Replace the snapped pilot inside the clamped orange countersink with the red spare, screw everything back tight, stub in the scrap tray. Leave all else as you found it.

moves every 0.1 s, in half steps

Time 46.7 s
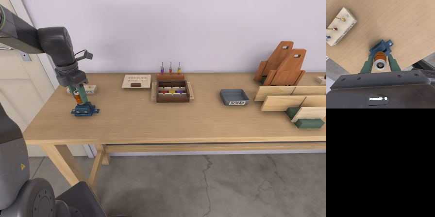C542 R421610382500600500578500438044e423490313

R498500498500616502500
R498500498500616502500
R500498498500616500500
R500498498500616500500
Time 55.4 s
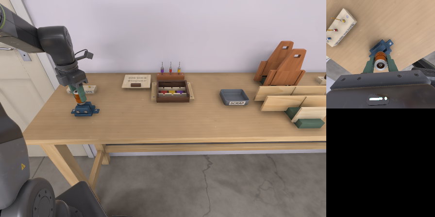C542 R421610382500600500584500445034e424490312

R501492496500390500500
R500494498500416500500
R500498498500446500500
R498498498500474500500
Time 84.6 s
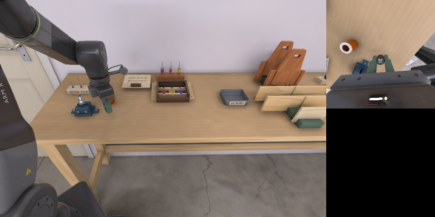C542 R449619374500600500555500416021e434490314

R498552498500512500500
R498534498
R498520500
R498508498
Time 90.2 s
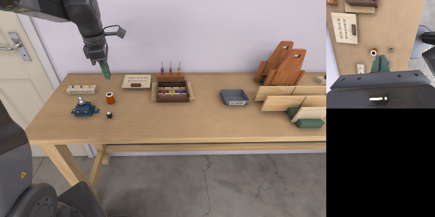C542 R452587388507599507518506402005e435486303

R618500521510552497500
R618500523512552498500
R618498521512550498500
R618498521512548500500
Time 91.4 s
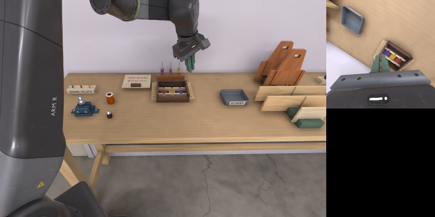C542 R535587403521596520420529447005e466500325

R616498522516538502500
R616498522516538502500
R616498522516536502500
R614500520516534502500
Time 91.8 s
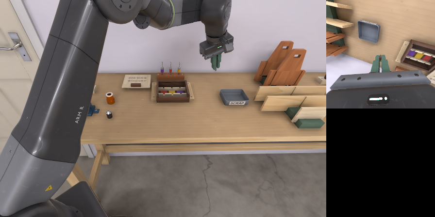C542 R561587409525594525408531476005e480512332

R604516519514532502500
R589536515514528502500
R559556510510518499500
R531564506504508499500
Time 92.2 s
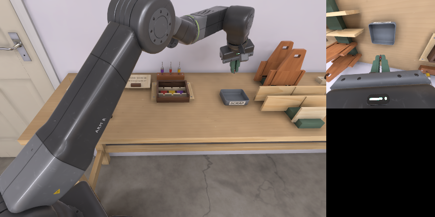C542 R581595412528592528405530498005e493526338

R510552503
R500534500
R496514497
hold
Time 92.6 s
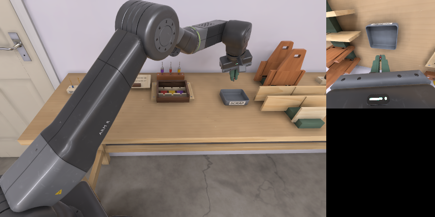C542 R583603413529591528405531499005e495530339

hold
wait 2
R501508490498500502500
R505520480497502504500
R511540467495504507500
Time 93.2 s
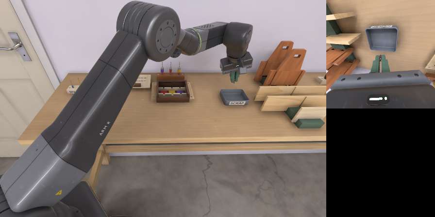C542 R584605411528592527404529499005e496530339

R512554457491506509500
R508560469493504507500
R502556484497502504500
R499542494
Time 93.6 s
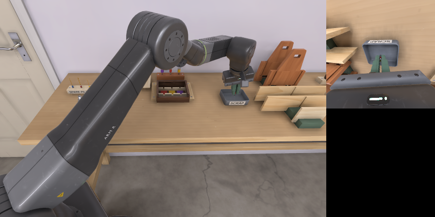C542 R586618404524595522403524500005e500535339

R498524498500500500517
R496512499
hold
R498498500
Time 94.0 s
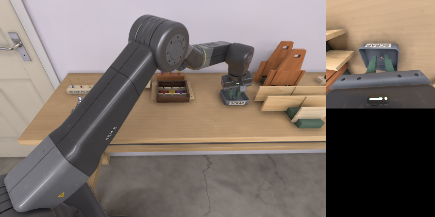C542 R586622404524595522403524500022e500537340

hold
hold
hold
hold
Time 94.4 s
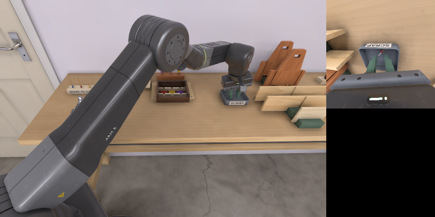C542 R586622404524595522403524500022e500537340

hold
hold
R498484500
R498468500500498498500
R496442499498496498500
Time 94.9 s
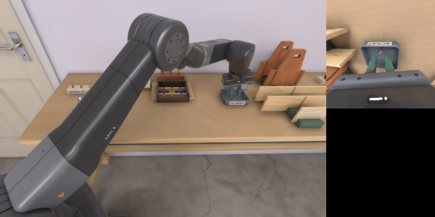C542 R586619404524595522403525500022e500535339

R494418499498494498500
R482398499498490498500
R464392501496486497500
R435404505492482499500
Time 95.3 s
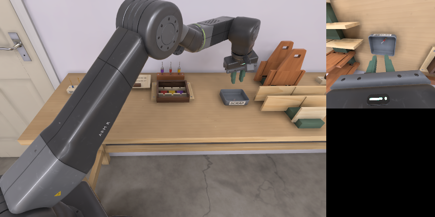C542 R582598404524595522404526492022e495526336

R410426506490480501500
R390454509490476501500
R380478509490476501500
R376492509490476501500
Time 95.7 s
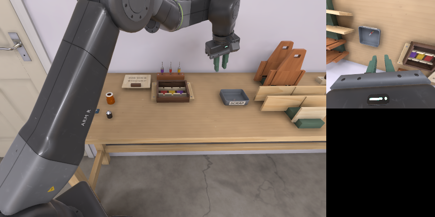C542 R562587406521596519406525476022e481513333

R376498509490474501500
R376500509490474501500
R378500509492474501500
R376498509492472501500
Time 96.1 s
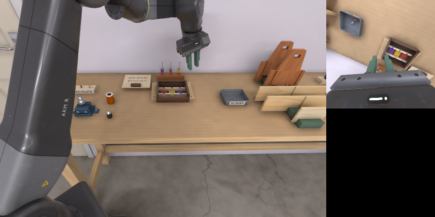C542 R532587409517597515414523454022e466503330

R376498509492472501500
R376500509492472501500
R378500507492470503500
R378498507492468503500
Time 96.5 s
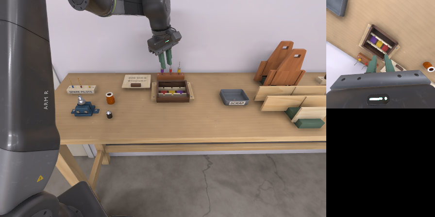C542 R504587411514598512427519434022e454498327

R378498509492468503500
R376498509492468503500
R376500507492468503500
R378498509493468503500
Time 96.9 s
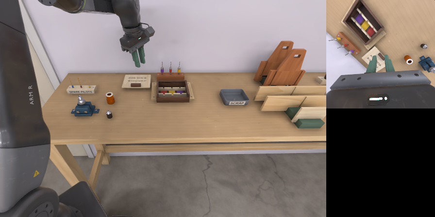C542 R477587413510599509445513417022e443496326

R378498509493468503500
R378500507493468503500
R378500507493468503500
R378498507493466503500
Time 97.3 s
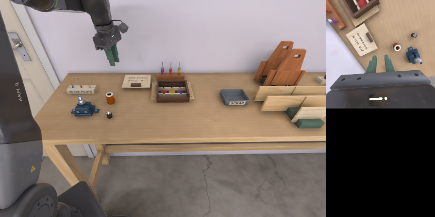C542 R453587415507600506465508407022e433496326

R378498509493466505500
R378498507495468505500
R378502507495470505500
R386516506495470505500
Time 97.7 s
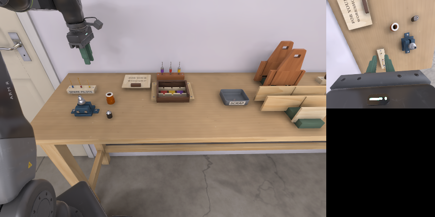C542 R422587417502600502492502400022e423498329

R402534504495474505500
R431554502497482504500
R459566502500490502500
R484556500
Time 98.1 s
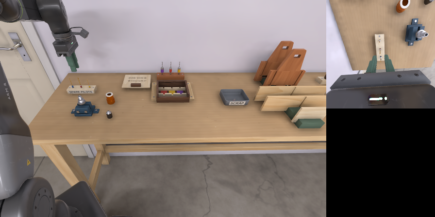C542 R406599419500600500507500400022e415503334

R496536497
R501514496
hold
hold
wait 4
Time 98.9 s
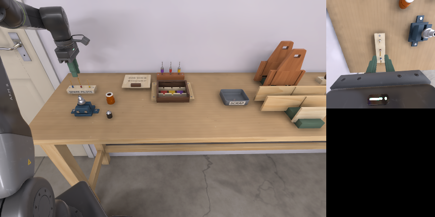C542 R405604419500600500507500400022e414505336

hold
hold
R501498496
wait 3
R500506498
R500518498
R500536498
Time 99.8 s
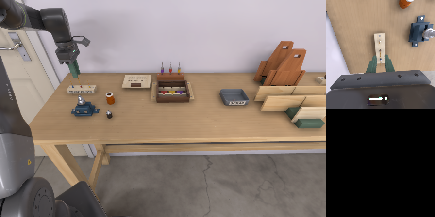C542 R405605419500600500507500400022e414505336

R500550498
R501554496
R501550496
R498536498
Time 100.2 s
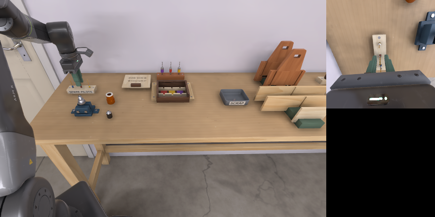C542 R405616419500600500507500400022e413509341

R498522498
hold
R500500498
R500498498502500500478
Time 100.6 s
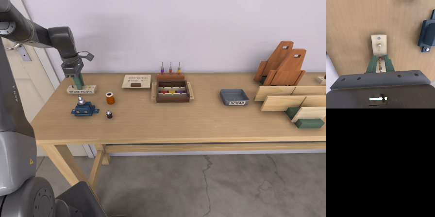C542 R405621419500600500507500400022e412510342

hold
hold
hold
hold
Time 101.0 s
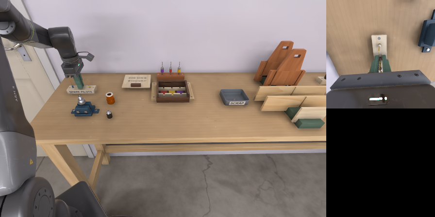C542 R405621419500600501507501400006e413510342

hold
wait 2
R501486496
R501472496
R501448496
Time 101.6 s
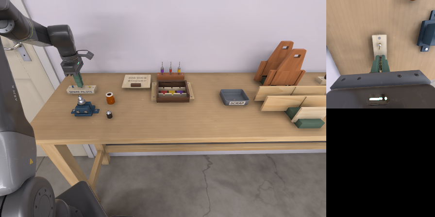C542 R405618419500600500507500400005e413509341

R501428496
R501408496
R504400488
R512410469
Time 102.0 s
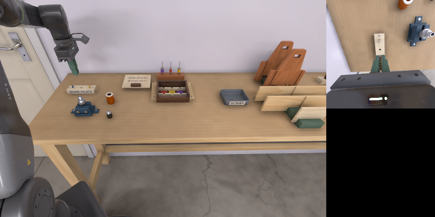C542 R406599418500600500507500400005e415503333

R522434447
R533464422498502500500
R540484401
R543494395500502500500
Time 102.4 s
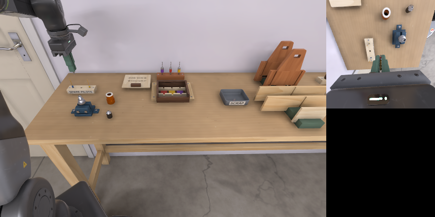C542 R411590405500600500506500400005e421492318

R543500399500504500500
R536506416
R527514437
R515532464500502498500
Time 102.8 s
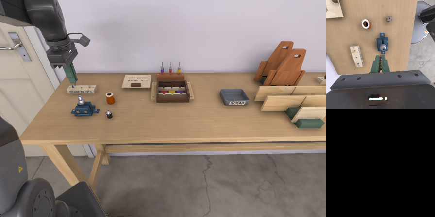C542 R420592383499600500504500400005e426486304

R504546486
R498542498
R500528498
R500512498
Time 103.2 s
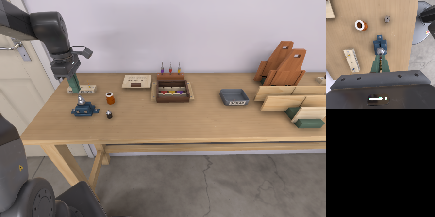C542 R421600382500600500503500400005e425487307

R500502498
hold
hold
R500502498500530500500
R500506498500562500500
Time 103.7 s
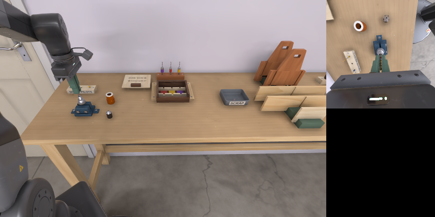C542 R421601382500600500500500400005e425487307

R500508498500586502500
R498506498500604502500
R498504498500612500500
R500502498500612500500
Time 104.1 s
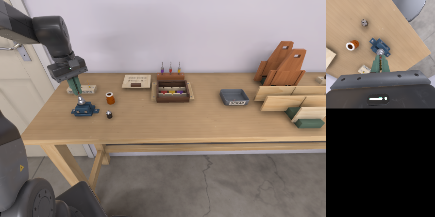C542 R421603382500600500427500431005e425488308

R500500498500606500500
R500500498500596500500
R500500498500574500500
R500500498500550502500
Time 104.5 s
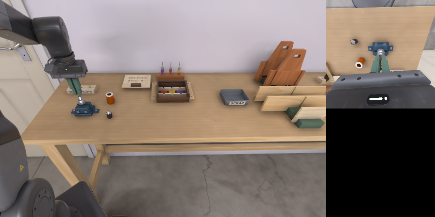C542 R421603382500600500400500496005e425488308

R500500498500526502500
R500498498500508500500
hold
hold
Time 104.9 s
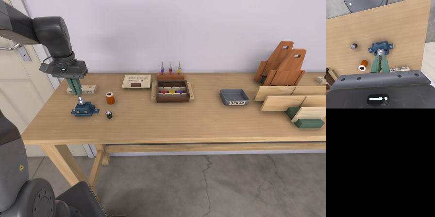C542 R421603382500600500400500507005e425488308

R500504498
R500508498
R500510498
R500508498500500500517
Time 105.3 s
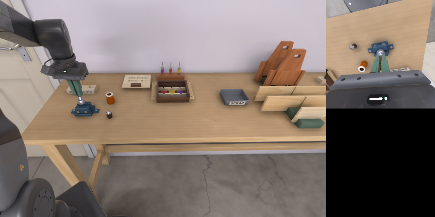C542 R421605382500600500400500507005e424488309

R500504498
hold
hold
hold
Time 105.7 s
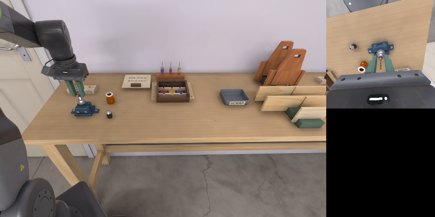C542 R421605382500600500400500507022e424488310

hold
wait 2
R498488498
R498472498
R501448496500496500500
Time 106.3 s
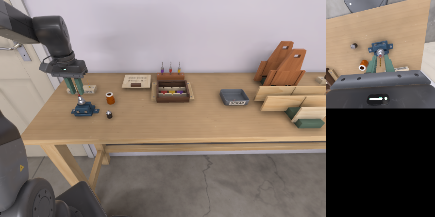C542 R421602382500600500400500507022e425488308

R503428496500492500500
R505414497500492500500
R511412495500490500520
R530434490
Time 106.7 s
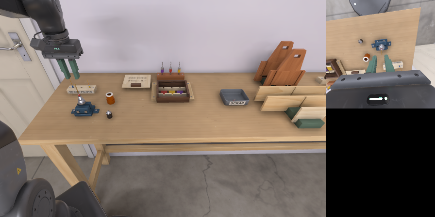C542 R423583381500600500400500500022e428484299

R553464483500500500500
R578492477500506500500
R595516473500510500500
R588540474500508498500
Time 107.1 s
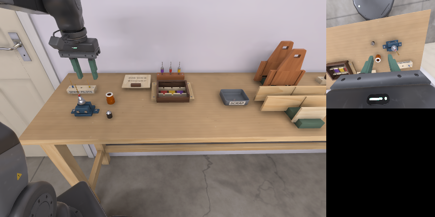C542 R438582377499600500400499504042e432483294

R570564480
R542588488498496498500
R519602495500490500500
R505596497500490500500
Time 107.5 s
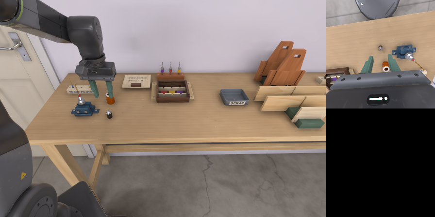C542 R449600374499600500400499502042e434485302

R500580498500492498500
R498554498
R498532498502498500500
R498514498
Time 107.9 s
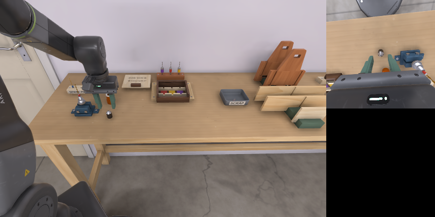C542 R449614374500600500400500497042e434488311

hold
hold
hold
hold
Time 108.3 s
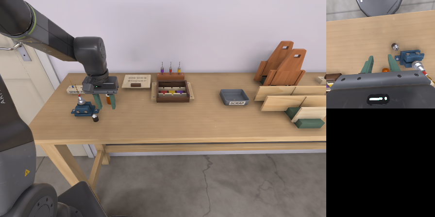C542 R449614374500600500400500498042e434488312

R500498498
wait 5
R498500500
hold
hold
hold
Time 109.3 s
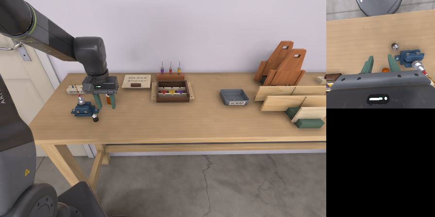C542 R449614374500600500400500498042e434489312

R489500494500480500500
R475500488500456500500
R460500482500430500500
R450502479500410500500
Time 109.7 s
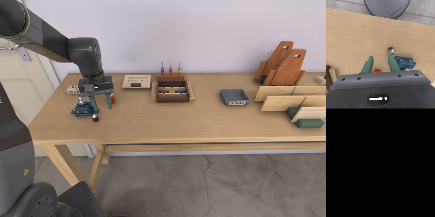C542 R444614372500600500406500466042e432488310

R452508481500414500500
R462516485500432500500
R479534491500462500500
R494550497500488500500
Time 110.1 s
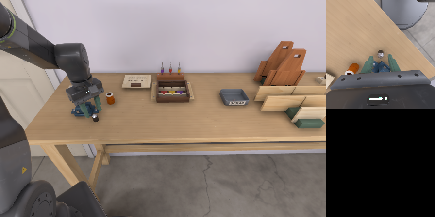C542 R436617369500600500433500426042e429489311

R500546498
R500532498500500500468
R500514498
hold
